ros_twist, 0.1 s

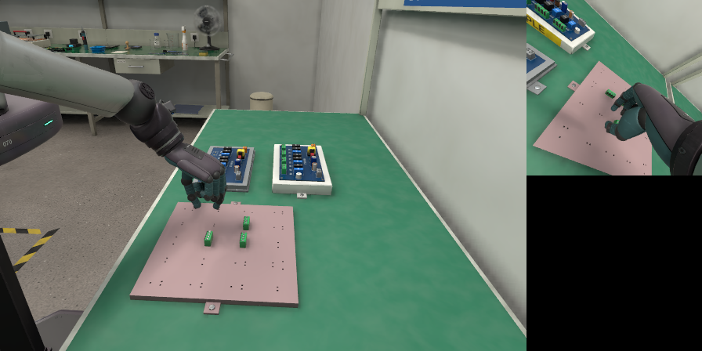R 505 5 57, 0 0 -100, 100 0 0, 12, tips 15 28 124, 15 67 126, 6 43 74, -10 40 66, -22 39 59. Base. Camera 646 -589 422, -4 89 -45, 100 6 2

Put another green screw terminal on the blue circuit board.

twist: {linear: {x: 0.015, y: -0.086, z: -0.057}, angular: {x: 0.00, y: 0.00, z: 0.00}}
gripper: {position: 0.012}
thumb: {thumb_x: 0.000, thumb_y: 0.000, thumb_z: 0.000}
index: {index_x: 0.000, index_y: 0.000, index_z: 0.000}
middle: {middle_x: 0.000, middle_y: 0.000, middle_z: 0.000}
ring: {ring_x: 0.000, ring_y: 0.000, ring_z: 0.000}
little: {little_x: 0.000, little_y: 0.000, little_z: 0.000}
cmd_vel: {linear: {x: 0.000, y: 0.000}, angular: {z: 0.00}}
